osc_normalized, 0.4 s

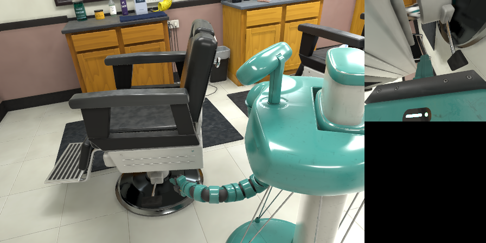R 604 -204 377, 84 -49 -24, -22 10 -97, 0. Camera 60 868 1450, 33 -80 -50, -94 -33 -9

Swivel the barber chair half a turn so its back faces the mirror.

[0.215, 0.150, 0.458, -0.018, -0.130, -0.085, 1.00]
